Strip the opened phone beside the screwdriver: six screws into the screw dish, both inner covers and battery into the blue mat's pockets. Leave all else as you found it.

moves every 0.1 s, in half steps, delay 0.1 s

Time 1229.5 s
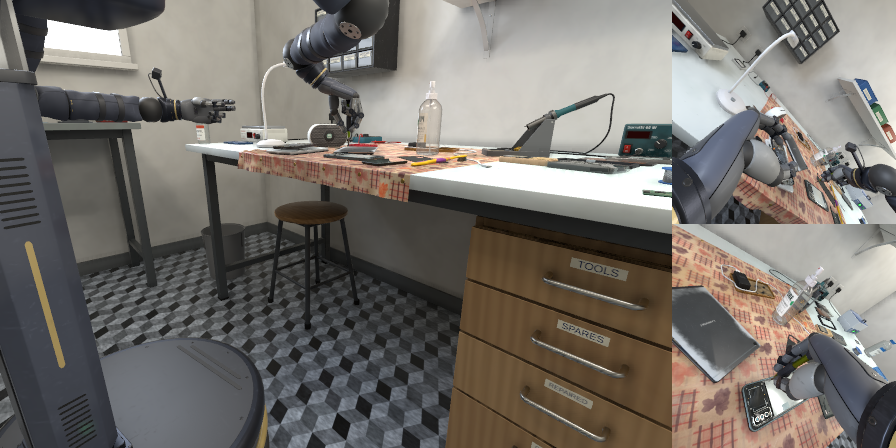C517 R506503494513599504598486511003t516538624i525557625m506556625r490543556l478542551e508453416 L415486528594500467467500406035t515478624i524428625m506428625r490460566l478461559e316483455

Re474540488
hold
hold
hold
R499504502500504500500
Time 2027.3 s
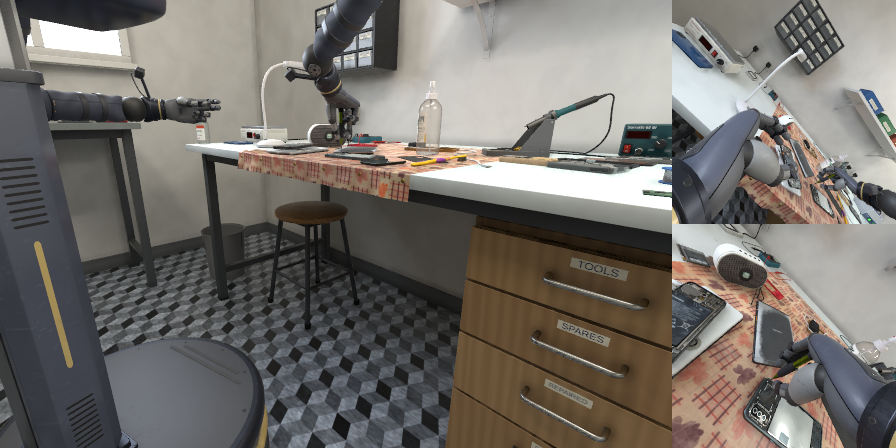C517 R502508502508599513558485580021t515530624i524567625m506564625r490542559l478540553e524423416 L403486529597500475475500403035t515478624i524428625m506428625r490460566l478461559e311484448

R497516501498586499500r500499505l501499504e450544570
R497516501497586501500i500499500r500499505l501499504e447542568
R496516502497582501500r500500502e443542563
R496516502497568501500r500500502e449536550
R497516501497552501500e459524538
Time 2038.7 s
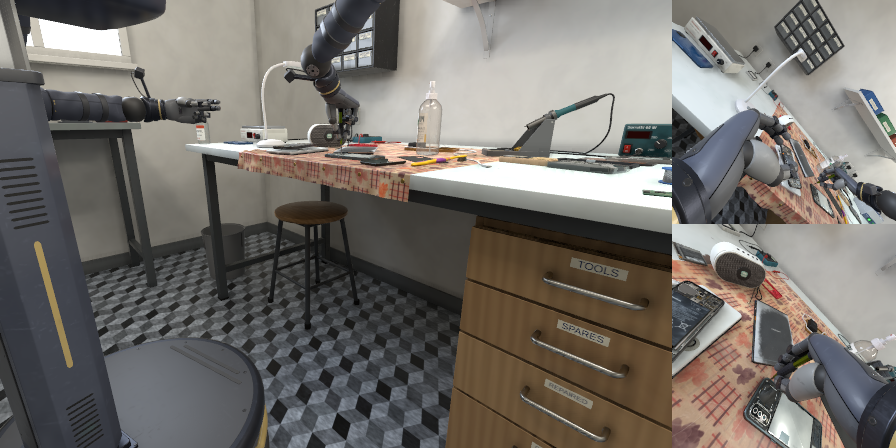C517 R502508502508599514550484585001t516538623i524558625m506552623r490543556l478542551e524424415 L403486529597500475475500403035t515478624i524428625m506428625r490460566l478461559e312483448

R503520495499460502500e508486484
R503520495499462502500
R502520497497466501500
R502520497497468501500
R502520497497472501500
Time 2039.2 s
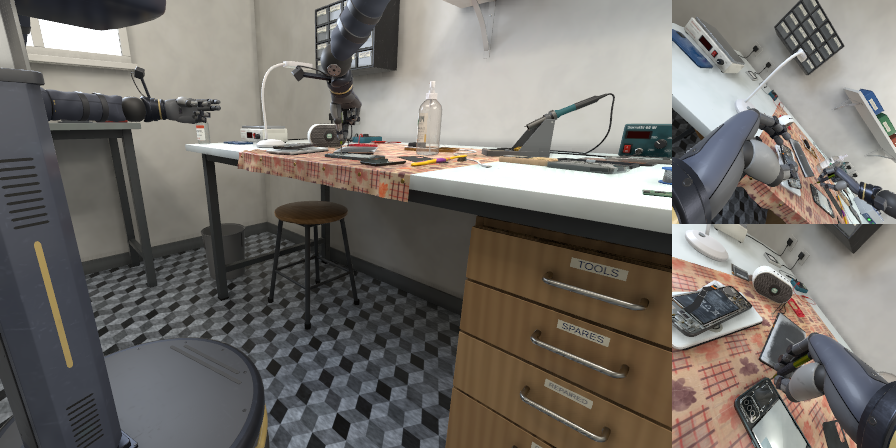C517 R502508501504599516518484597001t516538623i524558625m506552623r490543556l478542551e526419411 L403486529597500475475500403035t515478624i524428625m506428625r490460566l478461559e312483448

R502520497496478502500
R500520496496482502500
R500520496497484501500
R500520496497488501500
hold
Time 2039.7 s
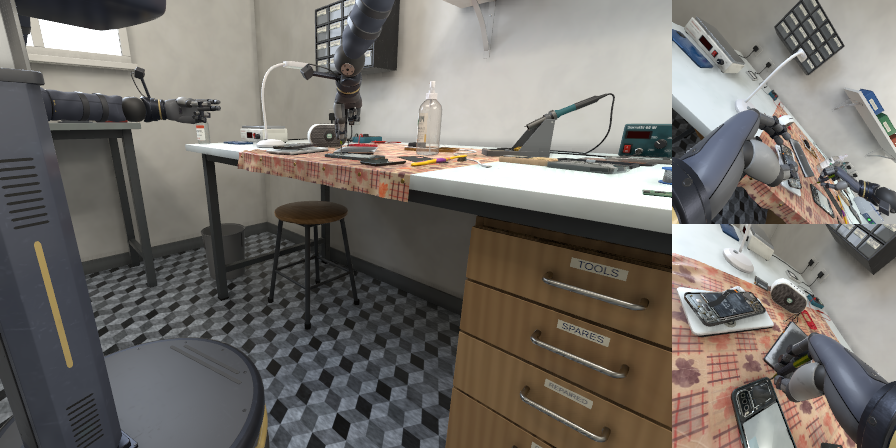C517 R503508501500599516497484599001t516538623i524558625m506552623r490543556l478542551e527415411 L403486529597500475475500403035t515478624i524428625m506428625r490460566l478461559e312483448

hold
hold
R499518497t501508497i499494498m500497499
R499516497497504501500t500499500i500499500m500499500
R499516497497520501500t500499500i500502500m500502500
R498516496499540502500t500498500i500503500m500503500
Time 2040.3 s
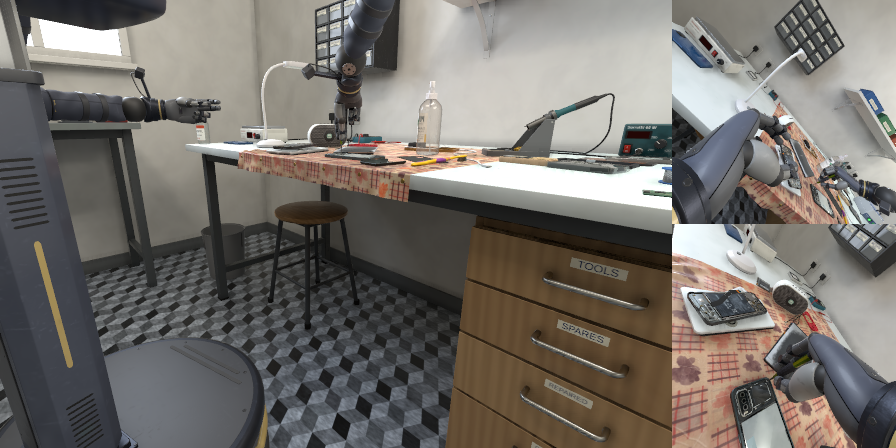C517 R503508502501599516498484599003t516537623i524558625m506552624r490543556l478542551e527415412 L403486529597500475475500403035t515478624i524428625m506428625r490460566l478461559e312483448

R495516497499560502500t500497500i500504500m500504500e494544506
R494516498497576501500t500493500i500507500m500510501r500499502l500499501e484540532
R493516500497584501500m500512501r500498506l501498505e475540550
R494516501497586501500t500495501i500503500m501512501r500498506l500499504e467544559
R497516501497586501500m501505501r500497504l501498504e458546566
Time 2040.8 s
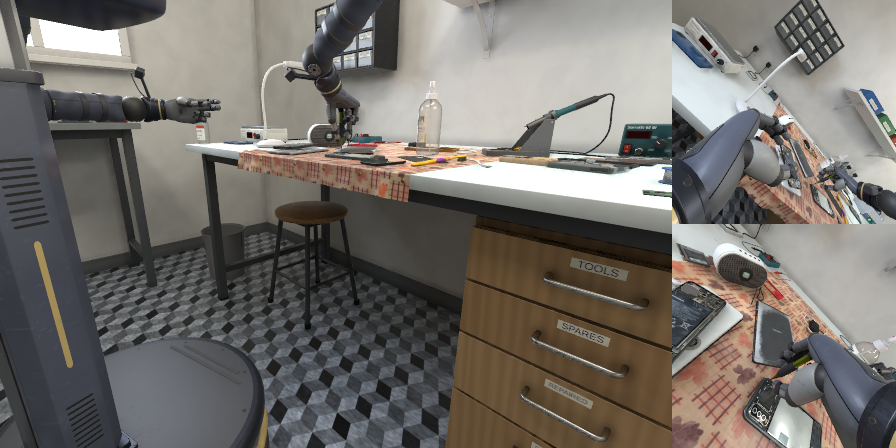C517 R502508502509599512559485580020t515530624i524566625m506564624r490541559l479540554e524423416 L403486529597500475475500403035t515478624i524428625m506428625r490460566l478461559e312483448

R497516501497584501500m500500501r500499504l500499504e451544568
R497516501498584499500r500501503l501499504e446540570
R496516502498582499500r500501503l500501503e442542565
R496516502497570501500l500500502e448534552
R497516501497552501500r500500501l500500501
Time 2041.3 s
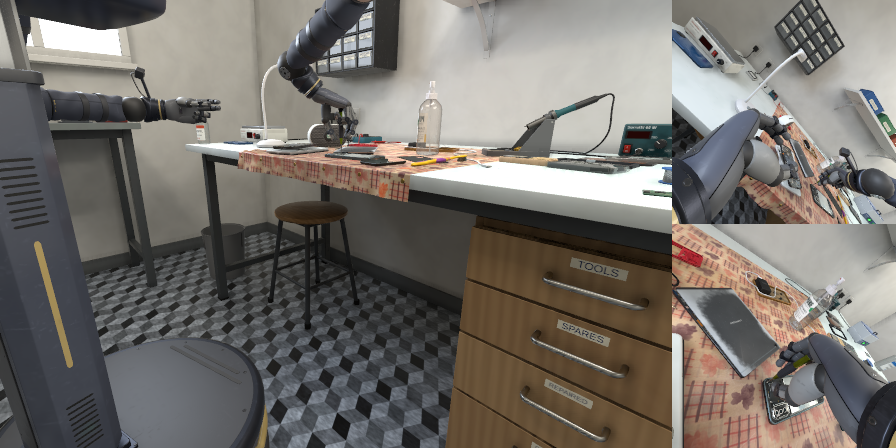C517 R501508503515599503598485516023t515528624i524566625m506566626r490540565l479539559e512433433 L403486529597500476476500403035t515478624i524428625m506428625r490460566l478461559e312483448

R498516499499528502500
R499516497499510502500
hold
hold
hold
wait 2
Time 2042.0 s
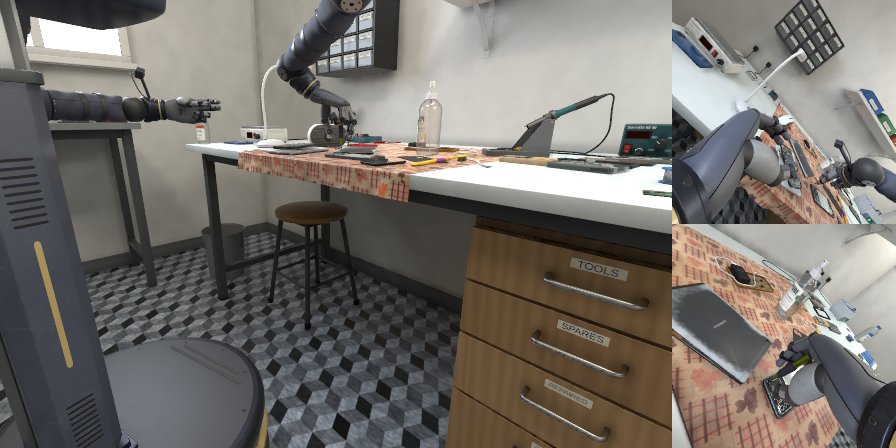C517 R501508503516599500599484497023t515528624i524566625m506566626r490540566l478539560e506436438 L403486529597500475475500403035t515478624i524428625m506428625r490460566l478461559e312483448

Rt500505500i500495500m500495500
hold
Rt500505500i499495500m500494500
Rt500505500i499494500m500494500
Rt500504500i500495500
Rt500501499i500499499m500499499
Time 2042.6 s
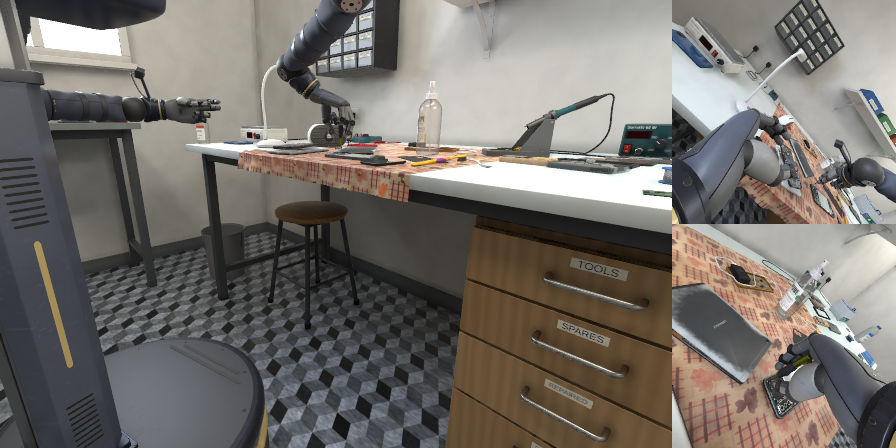C517 R501508503516599500599484497009t516535625i524559626m506558626r490540566l478539560e506436438 L403486529597500475475500403035t515478624i524428625m506428625r490460566l478461559e312483448

Rt500505498i499497498m500498498l500500499
Rt501512495i498494497m500495496r500500497l501500497
Rt502518493i498491497m500492496
Rr500500497l501501497
Rt501515494i499491497r500500497l501501497
R501518498
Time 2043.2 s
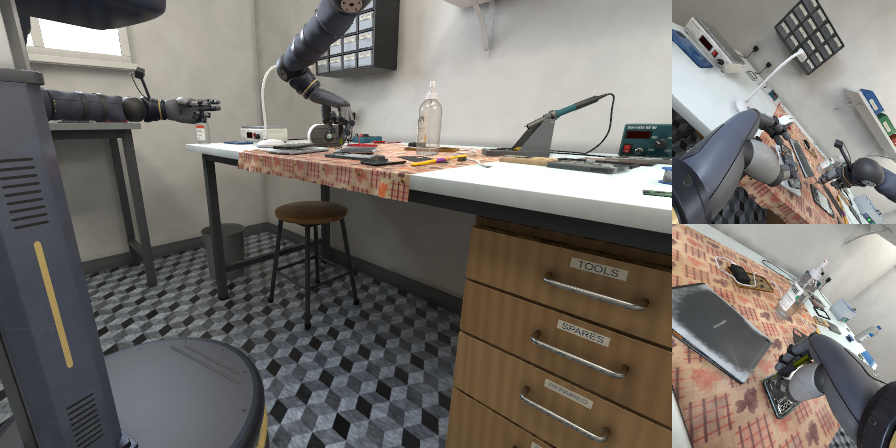C517 R501508503516599500599484497004t516538623i523558625m506556624r490540563l479539557e506436438 L403486529597500475475500403035t515478624i524428625m506428625r490460566l478461559e312483448

R501520498499496502500r500500497l500500498
R499520497499492502500t501516494i498491497r500500497l500500498
R500520496499488502500
R502520497498482503500t502516494r499501498l500501498
R502520497496478502500
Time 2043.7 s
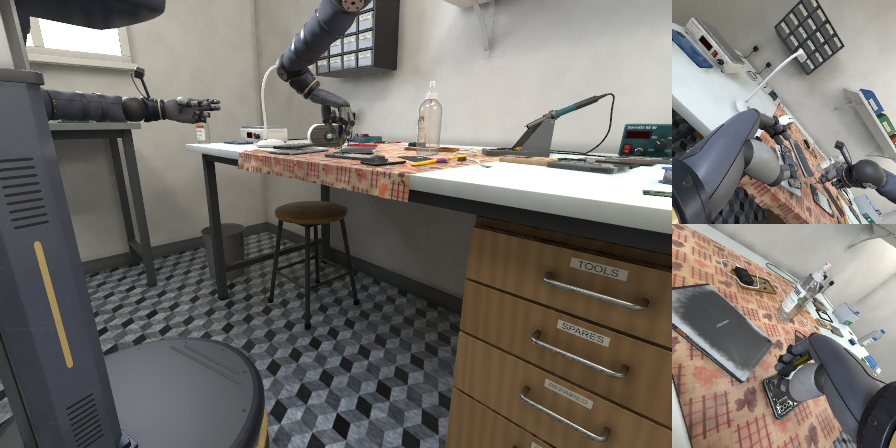C517 R501508502516599501599484502003t515538623i524558625m506555624r491540559l479540553e507436437 L403486529597500475475500403035t515478624i524428625m506428625r490460566l478461559e312483448

R500520496497474501500
R502520494499470502500r500501499l500501499
R502520494499468502500e521488478
R502520494499464502500
R502520494496460502500r500501499
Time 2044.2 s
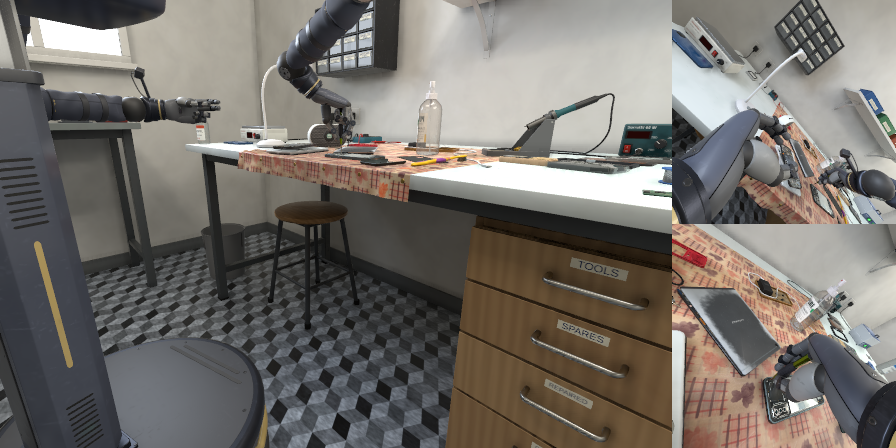C517 R501508502515599505595484527003t516538623i524558625m506555624r490542557l478541551e513433432 L403486529597500475475500403035t515478624i524428625m506428625r490460566l478461559e312483448

R502520494496460502500
R503520495499460502500
R503520495499460502500
R503520495496460502500e519484474
R503520495496460502500
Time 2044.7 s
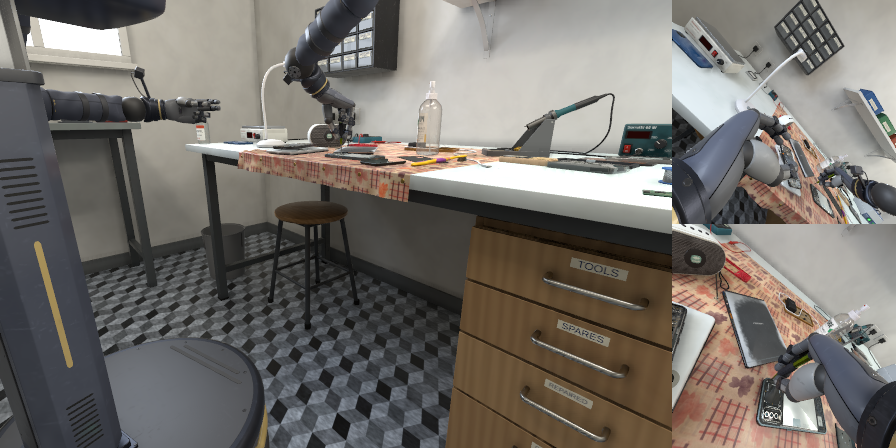C517 R502508502513599510578484560003t516538623i524558625m506555624r490542556l478542551e519429424 L403486529597500475475500403035t515478624i524428625m506428625r490460566l478461559e312483448

R503520495497460501500
R503520495497460501500
R503520495499460502500
R503520495499458502500e512490474
R503520495497458501500
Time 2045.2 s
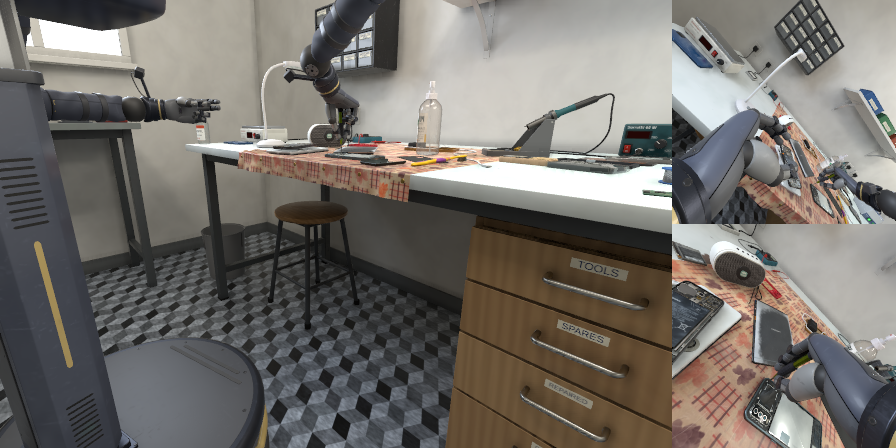C517 R502508502509599514551484585003t516538623i524558625m506555624r490542556l478542551e524424415 L403486529597500475475500403035t515478624i524428625m506428625r490460566l478461559e312483448

R503520495497460501500
R503520495496464502500
R505520496496466502500
R505520496499468502500
R503520495499472502500
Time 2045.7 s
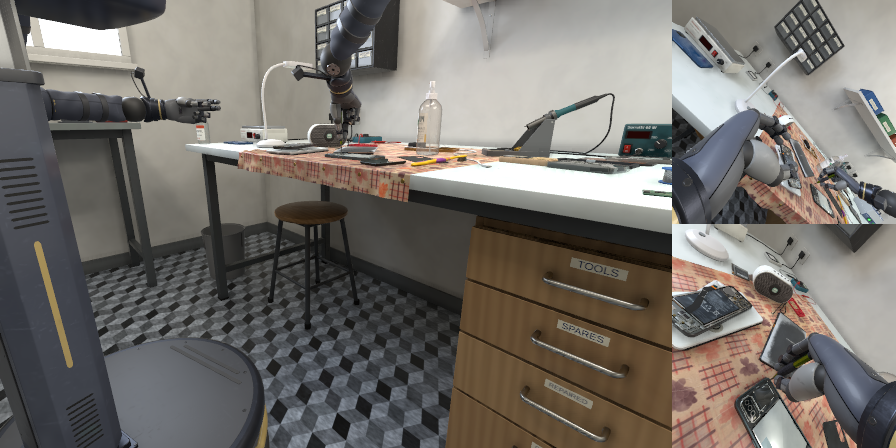C517 R502508502503599515518484597003t516538623i524558625m506555624r490542556l478542551e526419411 L403486529597500475475500403035t515478624i524428625m506428625r490460566l478461559e312483448

R502520497497478501500
R502520497497482501500
R502520497497484501500
R502520497497490501500
hold
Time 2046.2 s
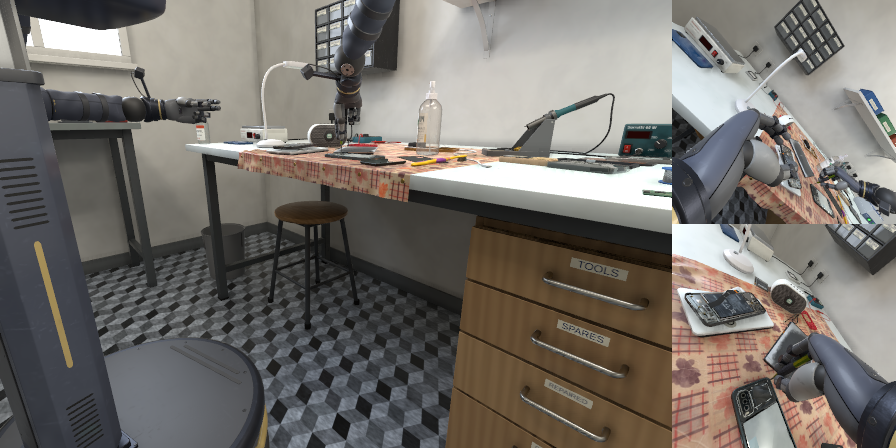C517 R503508501500599516497484599003t516539623i524558625m506555624r490542556l478542551e527416411 L403486529597500475475500403035t515478624i524428625m506428625r490460566l478461559e312483448

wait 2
R499518497t501508498i499496499m500497499
R499516497497502501500t500501500i500499500m500499500
R499516497497518501500t500499500i500501500m500501500e498516503
R498516499497540501500t500497500i500503500m500503500e498528499
R497516498497562501500t500497500i500504500m500504500e493544507
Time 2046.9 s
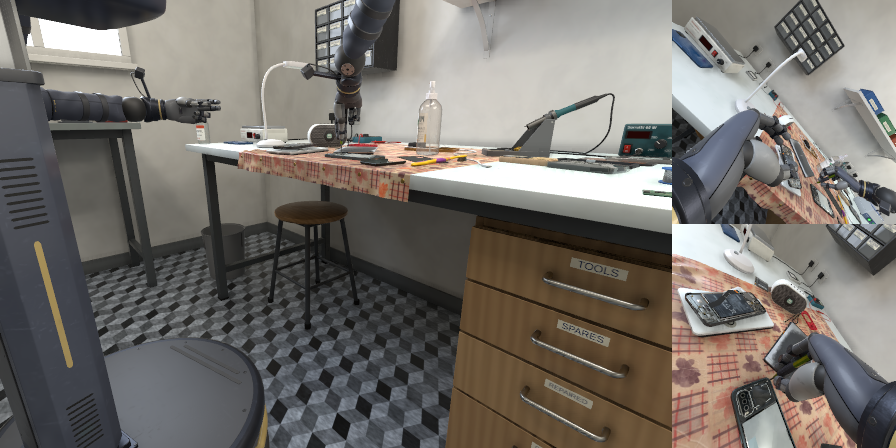C517 R503508502501599516501484599006t516537624i524559626m506556624r490542556l478542551e527416411 L403486529597500475475500403035t515478624i524428625m506428625r490460566l478461559e312483448

R497516498497576501500t500494500i500506500m500507500r500499502l500499501e485544526
R496516500499584502500t500494501m500507501r500497503l501497503e475546546
R494516501498586499500r500498506l501498505e467546559
R494516501497584501500t500497501r500499504e458542568
R496516500497584501500t500498500r500500503l500500502e452540571
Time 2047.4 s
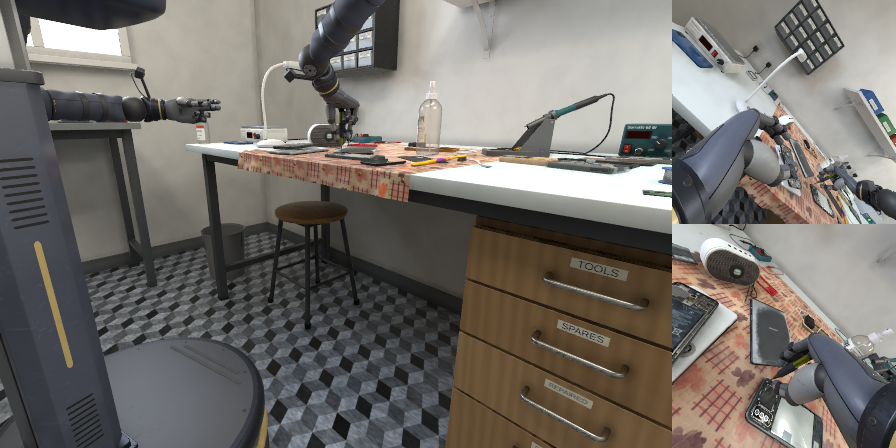C517 R502508502510599512565484574020t515530624i524566625m506565625r490540560l479539554e522426419 L403486529597500475475500403035t515478624i524428625m506428625r490460566l478461559e312483448

R497516501497586501500r500500502l500500502e446540570
R496516502497582501500r500500502e442540565
R498516503497568501500r500500502l500500502e448536552
R497516501497552501500r500500502l500500502e457530537
R498516499497530501500r500500502e474516521
